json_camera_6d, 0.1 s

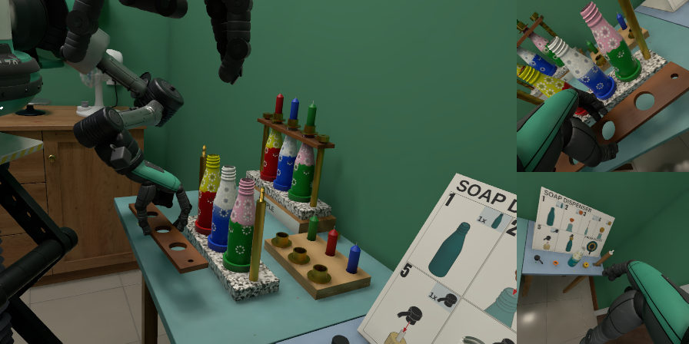R -77 -85 288, -9 94 31, 99 13 -10, 96, tips 15 -12 123, 24 105 124, 6 106 125, -10 40 66, -21 39 59. L -186 105 773, -7 95 31, -89 8 -46, 45, tips 16 -18 124, 23 -80 126, 6 -77 126, -10 -41 58, -21 -40 53. Base. Camera 435, 9 -95 -31
{"right": {"position": [-0.077, -0.085, 0.288], "rotation": [0.136, -0.301, 0.944, 0.986, 0.129, -0.101], "gripper": 0.096, "thumb": [0.015, -0.012, 0.123], "index": [0.024, 0.105, 0.124], "middle": [0.006, 0.106, 0.125], "ring": [-0.010, 0.040, 0.066], "little": [-0.021, 0.039, 0.059]}, "left": {"position": [-0.186, 0.105, 0.773], "rotation": [0.457, 0.309, -0.834, -0.886, 0.080, -0.456], "gripper": 0.045, "thumb": [0.016, -0.018, 0.124], "index": [0.023, -0.080, 0.126], "middle": [0.006, -0.077, 0.126], "ring": [-0.010, -0.041, 0.058], "little": [-0.021, -0.040, 0.053]}, "base": [0.000, 0.000, 0.000]}

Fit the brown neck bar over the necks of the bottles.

{"right": {"position": [-0.077, -0.085, 0.288], "rotation": [0.136, -0.301, 0.944, 0.986, 0.130, -0.101], "gripper": 0.096, "thumb": [0.015, -0.012, 0.123], "index": [0.023, 0.106, 0.124], "middle": [0.006, 0.106, 0.125], "ring": [-0.010, 0.040, 0.066], "little": [-0.022, 0.038, 0.060]}, "left": {"position": [-0.179, 0.062, 0.761], "rotation": [0.457, 0.312, -0.833, -0.886, 0.080, -0.456], "gripper": 0.030, "thumb": [0.016, -0.041, 0.119], "index": [0.023, -0.076, 0.125], "middle": [0.005, -0.057, 0.120], "ring": [-0.010, -0.041, 0.056], "little": [-0.021, -0.041, 0.052]}, "base": [0.000, 0.000, 0.000]}
